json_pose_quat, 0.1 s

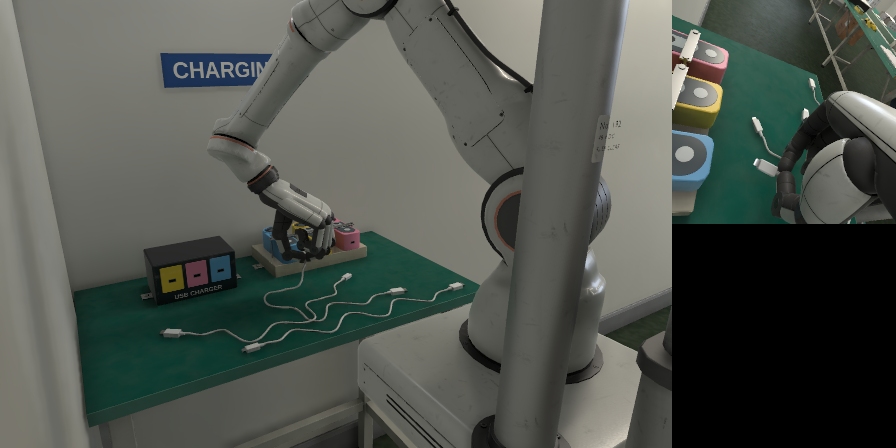R 563 72 66, 5 1 -100, -43 -90 -3, 0, tips 21 58 155, 27 75 157, 9 62 98, -14 58 88, -30 56 79. Base. Camera -277 476 460, 82 -47 -31, -50 -87 -1
{"arm": {"position": [0.563, 0.072, 0.066], "rotation": [0.009, -0.975, 0.220, -0.022], "gripper": 0.000, "thumb": [0.021, 0.058, 0.155], "index": [0.027, 0.075, 0.157], "middle": [0.009, 0.062, 0.098], "ring": [-0.014, 0.058, 0.088], "little": [-0.030, 0.056, 0.079]}, "base": [0.000, 0.000, 0.000]}

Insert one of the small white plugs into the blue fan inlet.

{"arm": {"position": [0.563, 0.074, 0.063], "rotation": [0.006, -0.954, 0.300, -0.007], "thumb": [0.025, 0.065, 0.152], "index": [0.028, 0.069, 0.154], "middle": [0.009, 0.062, 0.099]}}
